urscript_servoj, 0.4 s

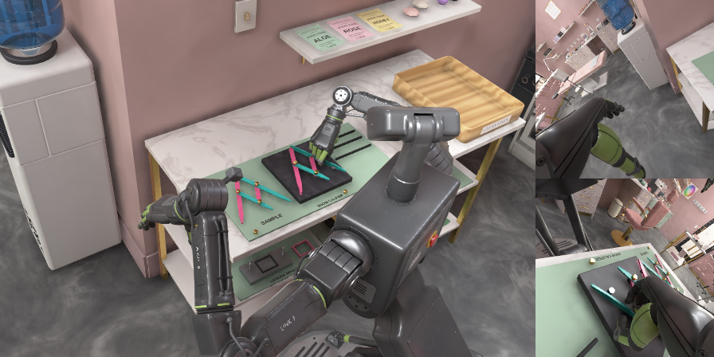R joints 39 65 -40 83 108 -88 -89, 408 -368 33, 0 0 -100, -14 99 0, 11, tips 17 28 106, 18 66 108, 6 43 74, -10 40 66, -21 39 60. L joints 6 95 38 121 97 -94 34, 344 373 357, 0 0 -100, -100 0 0, 96, tips 15 12 123, 21 -106 124, 4 -106 125, -13 -107 122, -28 -104 102. Torso joints 364. Base. Camera -252 913 1289, 41 -60 -69, -78 -62 7
servoj([0.6865, 1.1312, -0.7037, 1.4563, 1.8801, -1.5431, -1.5527]) # right
rq_move(225) # right
set_thumb([0.017, 0.028, 0.106]) # right
set_index([0.018, 0.066, 0.108]) # right
set_middle([0.006, 0.043, 0.074]) # right
set_ring([-0.010, 0.040, 0.066]) # right
set_little([-0.021, 0.039, 0.060]) # right
servoj([0.1060, 1.6508, 0.6686, 2.1136, 1.6965, -1.6441, 0.5932]) # left
rq_move(0) # left
set_thumb([0.015, 0.012, 0.123]) # left
set_index([0.021, -0.106, 0.124]) # left
set_middle([0.004, -0.106, 0.125]) # left
set_ring([-0.013, -0.107, 0.122]) # left
set_little([-0.028, -0.104, 0.102]) # left
set_torso([0.364])
set_base([0.000, 0.000, 0.0000])

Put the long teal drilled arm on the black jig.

servoj([0.6906, 1.1326, -0.7004, 1.4281, 1.8815, -1.5577, -1.5768]) # right
set_thumb([0.017, 0.028, 0.107]) # right
set_index([0.018, 0.065, 0.108]) # right
set_middle([0.006, 0.043, 0.075]) # right
set_base([0.000, 0.000, -0.0001])
